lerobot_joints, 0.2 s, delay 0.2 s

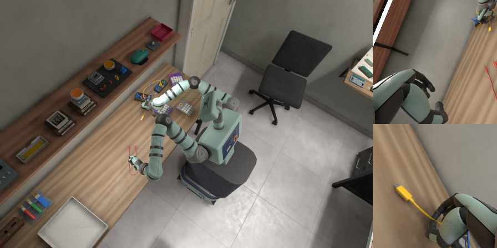R joints 126 21 -107 72 -126 63 -123, 664 80 6, 11 -12 -99, 96 27 7, 0, tips 15 31 90, 16 43 91, 6 37 54. L joints 146 30 87 123 -22 -139 -82, 394 513 242, 38 24 -89, -92 23 -33, 14, tips 14 -21 90, 14 -58 91, 5 -36 62. Torso joints 99. Base. Camera 39 744 1533, 18 -44 -88, -82 -56 12
{"right_j1.pos": 126.0, "right_j2.pos": 21.2, "right_j3.pos": -106.9, "right_j4.pos": 71.6, "right_j5.pos": -126.3, "right_j6.pos": 62.9, "right_j7.pos": -123.2, "right_grip.pos": 0, "right_thumb_x.pos": 14.7, "right_thumb_y.pos": 31.1, "right_thumb_z.pos": 90.3, "right_index_x.pos": 16.2, "right_index_y.pos": 43.0, "right_index_z.pos": 91.3, "right_middle_x.pos": 5.7, "right_middle_y.pos": 37.4, "right_middle_z.pos": 53.6, "left_j1.pos": 145.7, "left_j2.pos": 30.2, "left_j3.pos": 87.1, "left_j4.pos": 123.0, "left_j5.pos": -22.0, "left_j6.pos": -139.4, "left_j7.pos": -82.2, "left_grip.pos": 18, "left_thumb_x.pos": 13.9, "left_thumb_y.pos": -20.5, "left_thumb_z.pos": 90.3, "left_index_x.pos": 14.2, "left_index_y.pos": -58.3, "left_index_z.pos": 91.3, "left_middle_x.pos": 5.5, "left_middle_y.pos": -36.4, "left_middle_z.pos": 62.1, "t1.pos": 98.5, "forward.pos": 0.0, "left.pos": 0.0, "turn_left.pos": 0.0}

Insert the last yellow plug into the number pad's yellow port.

{"right_j1.pos": 125.2, "right_j2.pos": 24.2, "right_j3.pos": -104.2, "right_j4.pos": 73.3, "right_j5.pos": -124.8, "right_j6.pos": 60.5, "right_j7.pos": -122.4, "right_grip.pos": 20, "right_thumb_x.pos": 14.5, "right_thumb_y.pos": 19.1, "right_thumb_z.pos": 91.1, "right_index_x.pos": 13.9, "right_index_y.pos": 58.8, "right_index_z.pos": 91.3, "right_middle_x.pos": 4.7, "right_middle_y.pos": 37.4, "right_middle_z.pos": 60.6, "left_j1.pos": 145.7, "left_j2.pos": 30.1, "left_j3.pos": 87.0, "left_j4.pos": 123.0, "left_j5.pos": -22.0, "left_j6.pos": -139.4, "left_j7.pos": -82.2, "left_grip.pos": 18, "left_thumb_x.pos": 13.7, "left_thumb_y.pos": -20.5, "left_thumb_z.pos": 90.3, "left_index_x.pos": 14.1, "left_index_y.pos": -58.0, "left_index_z.pos": 91.1, "left_middle_x.pos": 5.5, "left_middle_y.pos": -36.4, "left_middle_z.pos": 62.2, "t1.pos": 98.5, "forward.pos": 0.0, "left.pos": -0.1, "turn_left.pos": 0.0}
